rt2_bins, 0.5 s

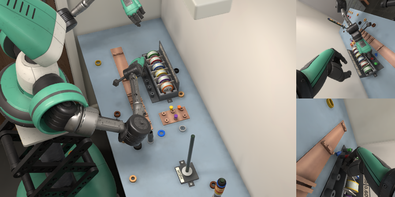R 519 81 41, 53 -4 -85, 16 99 5, 0, tips 15 42 122, 16 54 125, 5 49 99, -10 43 56, -22 42 51. L 540 183 286, 40 -7 -91, 17 98 0, 16, tips 15 -25 124, 15 -68 126, 6 -44 74, -10 -40 66, -21 -39 60. Base. Camera -47 -1054 1540, 27 53 -80, 89 -46 0

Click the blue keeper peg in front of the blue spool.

0 129 129 135 128 128 128 255 127 128 128 128 128 128 128 129 133 128 128 128 128 128 128 128 128 128 128 128 128 214 128 128 128 128 128 128 128 128 128 128 128 128 128 128 128 128 128 128
